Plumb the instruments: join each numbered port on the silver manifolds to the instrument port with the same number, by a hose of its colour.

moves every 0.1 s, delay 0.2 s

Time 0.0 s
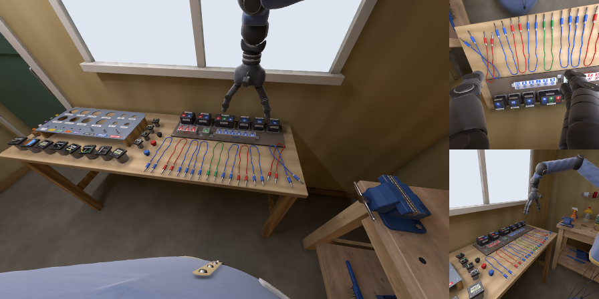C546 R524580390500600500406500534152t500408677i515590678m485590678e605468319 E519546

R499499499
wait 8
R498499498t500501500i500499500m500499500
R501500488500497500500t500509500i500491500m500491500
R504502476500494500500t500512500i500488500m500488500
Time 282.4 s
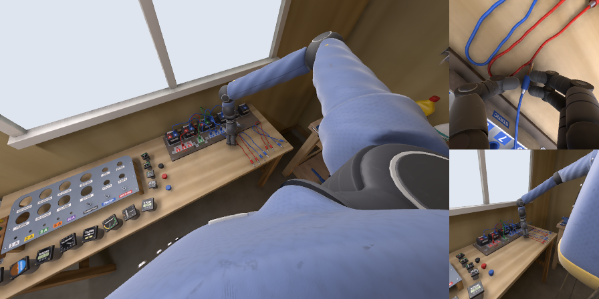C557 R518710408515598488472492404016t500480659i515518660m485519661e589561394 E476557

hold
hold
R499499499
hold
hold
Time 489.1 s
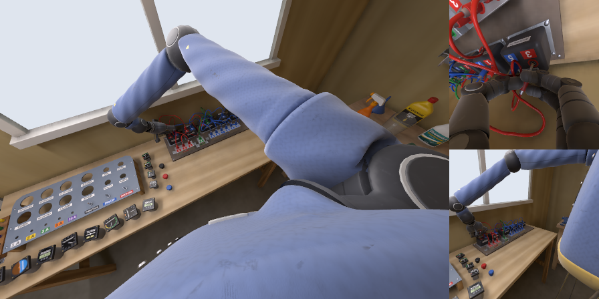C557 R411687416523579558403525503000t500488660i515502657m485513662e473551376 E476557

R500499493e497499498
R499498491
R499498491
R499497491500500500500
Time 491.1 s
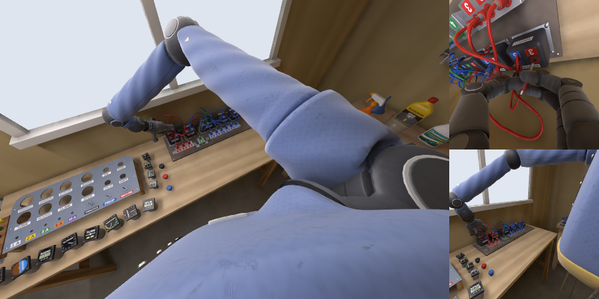C557 R411681412522579558403525503000t500488660i515503657m485513662e474546375 E476557

R500500500503499499500
R500502501506499499500
R499504503510498499500
R499506504512497498500
R499506503511497499500i500499500m500489495
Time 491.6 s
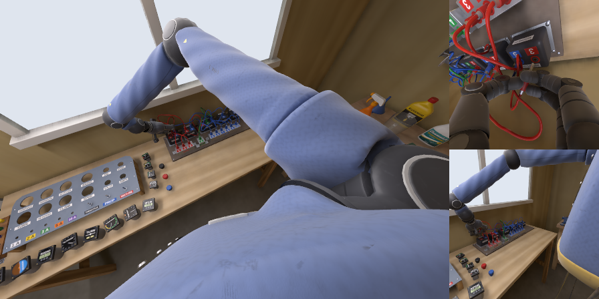C557 R411682413522576561403526503000t500488660i515503657m485513662e472547374 E476557

R500503502508498499500t500509494
R500500501t500510493i500498499m500488494
hold
hold
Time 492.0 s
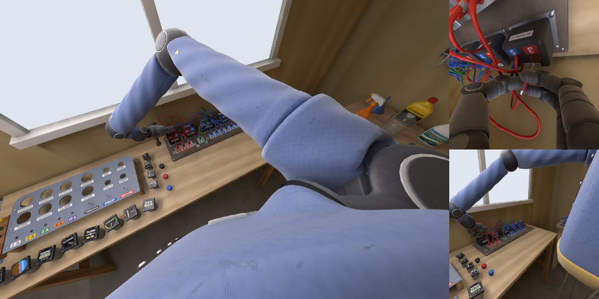C557 R411684415521566572404527504000t500488660i515503657m485513662e467551370 E476557

hold
hold
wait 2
R500500498e499501499
R499502498e498503498
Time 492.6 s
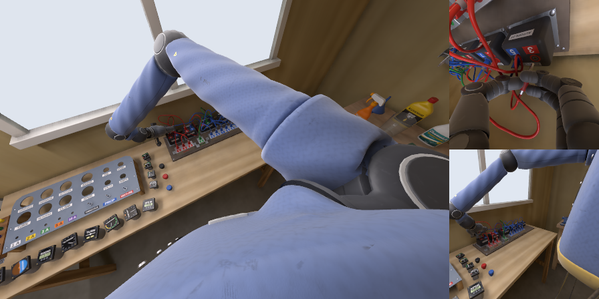C557 R411684415521566572404527504000t500488660i515502657m485513662e466551370 E476557

R499504497e498506498
R499505497t500508495i500500501m500490495e499507499
R500504498e499506499
R500503499
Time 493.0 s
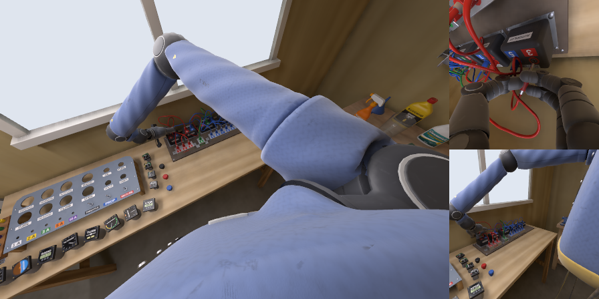C557 R410686415521566572404527504000t500488660i515502657m485513662e465553369 E476557

R500502498
R500502498m500489495
R501502499t500510494i500499499m500488495
Rt500511493i500498499m500487494
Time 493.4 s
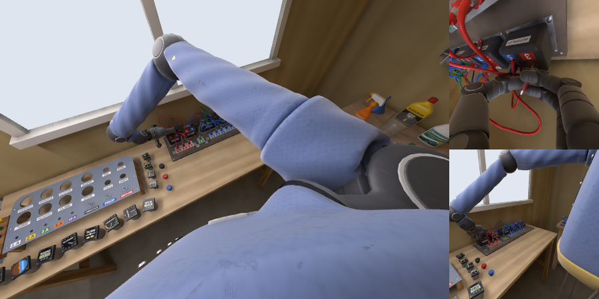C557 R410687414521566572404527504000t500488660i515502658m485513662e465553368 E476557

hold
R500499499
hold
hold
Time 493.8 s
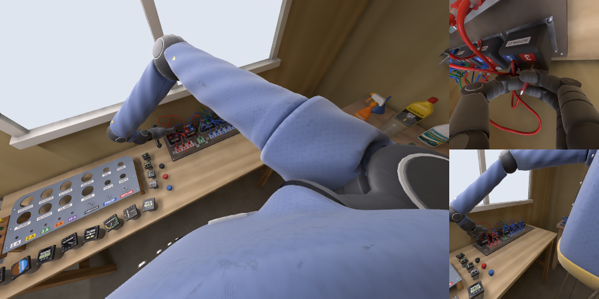C557 R410687415521566572404527504000t500488660i515501657m485513662e465553368 E476557

R500499499
hold
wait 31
R500498497
R500497494
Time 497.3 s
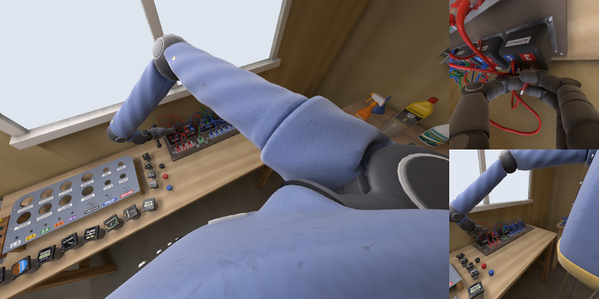C557 R410687415521566572404527504000t500488660i515501657m485513662e465553368 E476557

R500498493t500509494i500500499m500488495
R500499493t500508495i500501500m500489495
R499500493t500509494i500500499m500488495
R499500493t500510494i500499500m500488494
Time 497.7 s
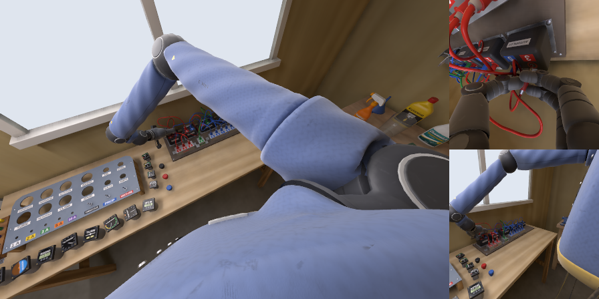C557 R410687413521566572404527504000t500488660i515502657m485514662e465553368 E476557

R499501493t500511493i500498499m500487493
R500502495
R500502497495500501500
R500501498490500502500
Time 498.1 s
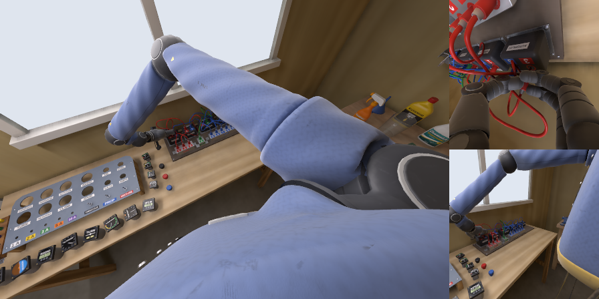C557 R410687411521565572404527504000t500488660i515502657m485514662e464554367 E476557

R501500499487500502500
R501501498486499502500
R500501499491499501500
hold
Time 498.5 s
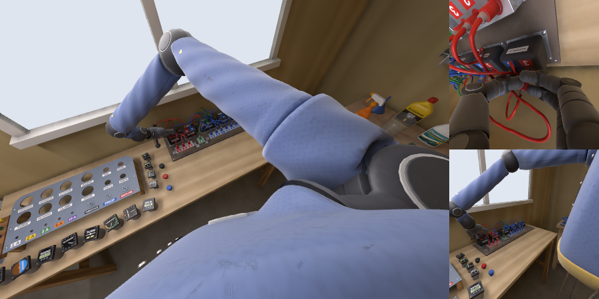C557 R410688411520575563403526500000t500488660i515501657m485514662e469551372 E476557

hold
R499500498499500500500
hold
hold
